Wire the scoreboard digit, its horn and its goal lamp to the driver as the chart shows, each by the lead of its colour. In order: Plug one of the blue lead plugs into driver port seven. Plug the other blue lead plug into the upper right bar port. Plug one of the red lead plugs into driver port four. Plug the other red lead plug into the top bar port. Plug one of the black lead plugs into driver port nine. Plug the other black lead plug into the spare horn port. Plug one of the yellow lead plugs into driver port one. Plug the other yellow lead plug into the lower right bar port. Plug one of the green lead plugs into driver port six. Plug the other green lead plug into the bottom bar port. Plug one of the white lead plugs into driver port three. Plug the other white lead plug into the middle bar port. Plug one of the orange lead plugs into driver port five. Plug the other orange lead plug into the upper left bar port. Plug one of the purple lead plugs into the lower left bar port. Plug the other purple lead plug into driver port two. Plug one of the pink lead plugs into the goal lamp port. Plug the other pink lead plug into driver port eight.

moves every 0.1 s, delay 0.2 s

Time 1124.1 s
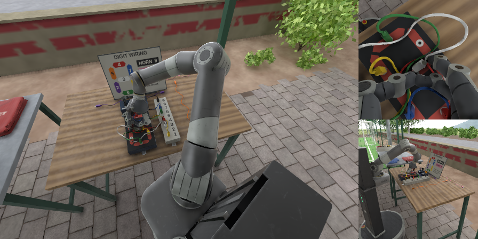C553 R440677365481588457408500540000t500486656i530520685m500503653r470626656e530569354 E459553

Ri500493496
Ri500493495
Ri500493495
Ri500494495
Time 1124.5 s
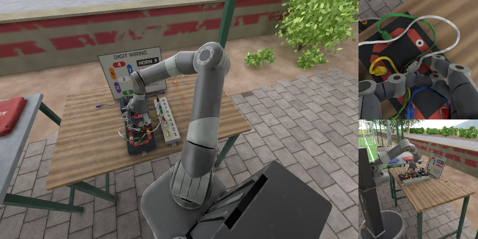C553 R440677365481588457408500540000t500486656i530511680m500503653r470626656e530569354 E459553

Ri500494495
Ri500494494
Ri500494494
Ri500494494
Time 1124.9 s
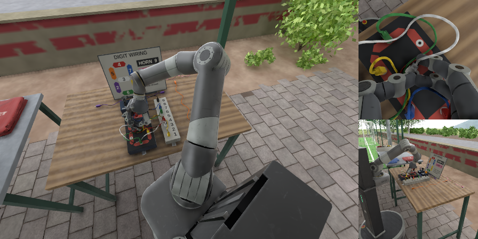C553 R440677365481588457408500540000t500486656i530503674m500503653r470626656e530569354 E459553

Ri500493493
Ri500495495
Ri500498499
Ri500503505
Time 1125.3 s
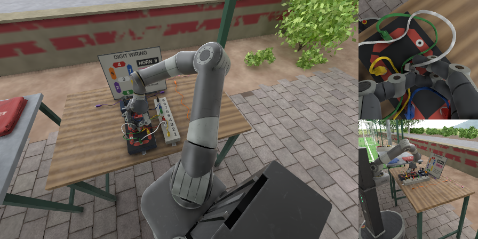C553 R440677365481588457408500540000t500486656i530496666m500503653r470626656e530569354 E459553

Ri500504506
Ri500505505
Ri500502501
hold
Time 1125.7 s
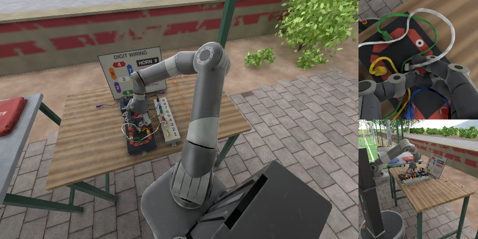C553 R440677365481588457408500540000t500486656i530499671m500503653r470626656e530569354 E459553

hold
hold
Rt500494502i500581510m500512504r500499501
Rt500485504i500624486m500513507
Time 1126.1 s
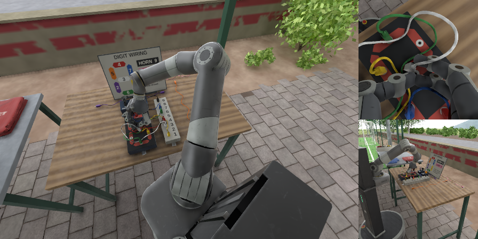C553 R440677365481588457408500540000t500486656i530500671m500503653r470626656e530569354 E459553

Rt500481511i500608481m500500504r500496503
Rt500488510i500552478m500485495r500493506
Rt500484505i500519486m500512502r500501500
Rt500497494
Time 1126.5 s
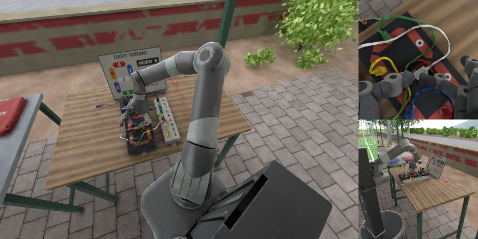C553 R440677365481588457408500540013t500472662i530613666m500509658r470623658e530569354 E459553

Rt500499493m500520505
Rt500504495
Rt500505498
Rt500505499
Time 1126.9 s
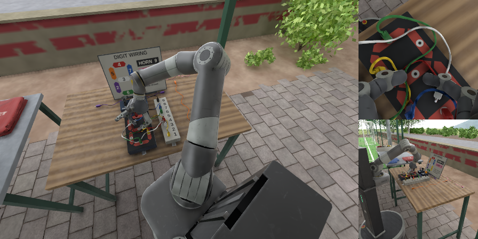C553 R440677365481588457408500540030t500468659i530624658m500521660r470624657e530569354 E459553

Rt500506499m500497498
Rt500503500m500501500
Rm500501500
R499499500
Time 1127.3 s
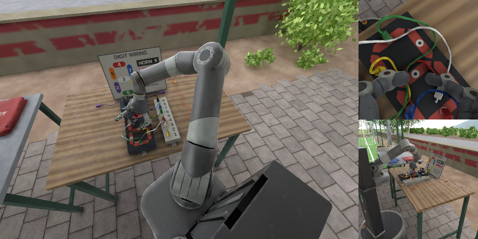C553 R440677365481588457408500540024t500474657i530624657m500521659r470624657e530569354 E459553

R499498500
R498497501
R497496501
R497493501m500501501
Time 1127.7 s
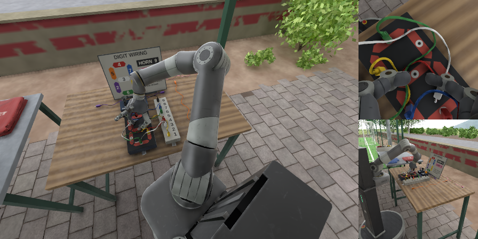C553 R439676365481588457408500540025t500474658i530624657m500523660r470624657e530569354 E459553

R497490500
R496487500m500500501e500496497
R497484500m500500499e501495496
R498483500m500499499e501493495
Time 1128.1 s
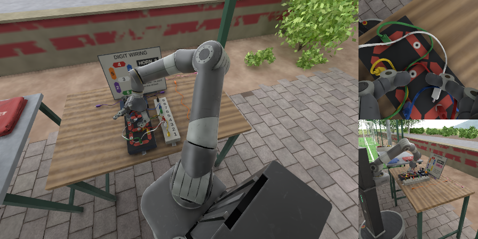C553 R438672365481588457408500540025t500474658i530624657m500523661r470625657e529568353 E459553

R499484500e501493495
R500488500
R500493500
hold
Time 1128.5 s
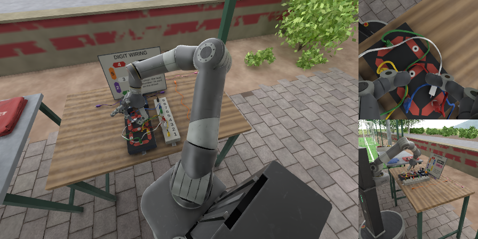C553 R438665365481588457408500540025t500474658i530624657m500523660r470625657e530565351 E459553

hold
hold
R492496504501500500500
R485493507503501499500
R486496505510502496500
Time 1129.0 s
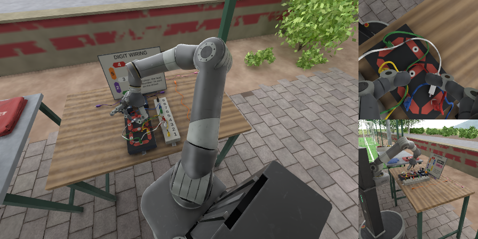C553 R437664366481588457408500540025t500474658i530624657m500523660r470625657e529564351 E460553

R490501502519504493500
R492502500524506491500
R492503499526507490500e470463464
R493504500527507489500
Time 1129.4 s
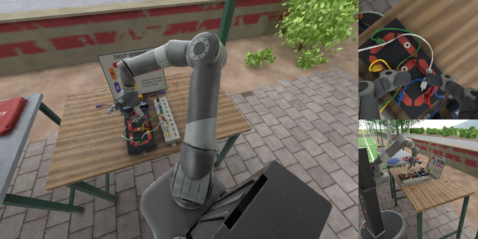C553 R431663368487596476410499545025t500474658i530624657m500523660r470625657e519553343 E459553

R493504500527507488500e460476468
R493504499526507488500e463490482
R493505500525508488500e464502495
R494506501523507488500e459506497
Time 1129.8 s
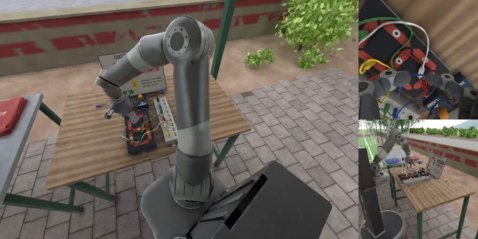C553 R429665369504599516415495553025t500474658i530624657m500523660r470625657e503544331 E459553

R493506500521506489500e455508495
R494506499518506490500
R496507500515505491500
R496510501510503493500
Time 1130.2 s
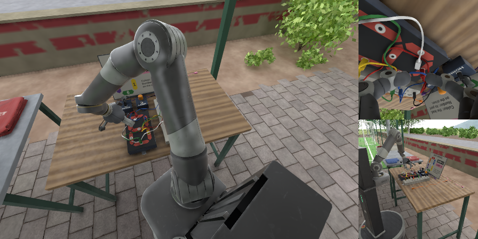C553 R426667370523586545420490560025t500474658i530624657m500523660r470625657e485547330 E460553

R496512501505502496500
R498509501503501498500
hold
hold
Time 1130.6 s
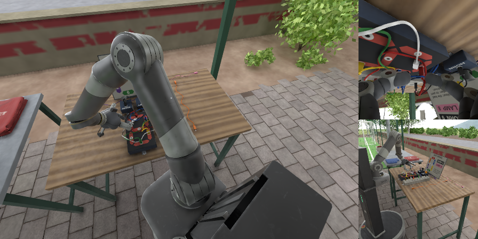C553 R425672371533578554423489563025t500474658i530624657m500523660r470625657e475552330 E459553

hold
R502503501
R504505501501501500500
R506507503503502500500
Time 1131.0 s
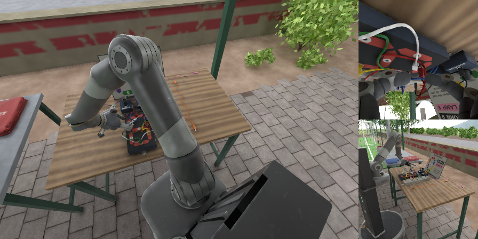C553 R425672371533577555423489562025t500474658i530624657m500523660r470625657e475552330 E459553

R507509505505502500500
R507511506505502500500
R507510507504502500500
R506509508
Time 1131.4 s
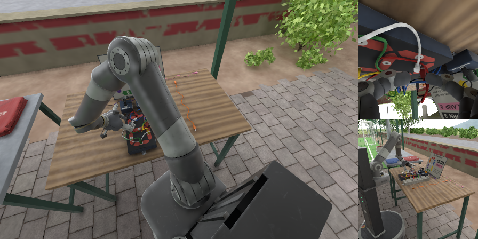C553 R427676372534574558424485564025t500474658i530624657m500523660r470625657e473554331 E459553

R505507508
R504506508
R503506507
R502505505
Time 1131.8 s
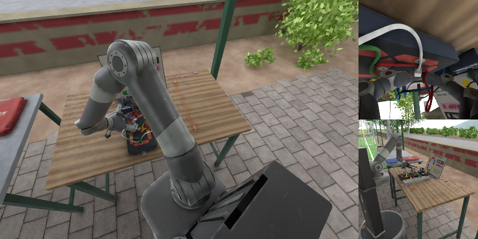C553 R430679376535573559425484564025t500474658i530624657m500523660r470625657e472556333 E460553

R502504503
R501502502
Rm500500501
Rt500500501
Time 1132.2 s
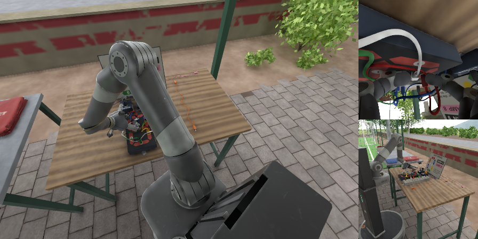C553 R431681378535573559425484564024t500475657i530624657m500523660r470625657e472557334 E459553

hold
hold
Rt500500501
hold
